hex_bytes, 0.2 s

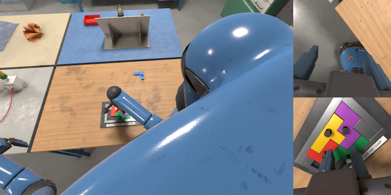R -161 809 338, 1 100 1, 80 0 -60, 34. L -622 677 66, 0 100 0, 71 0 71, 94. Base. Head -45 62. Camera 877, 0 88 47, 100 0 0

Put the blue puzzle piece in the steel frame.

A847477FF80884878CA30800800800800800800000800800800800800
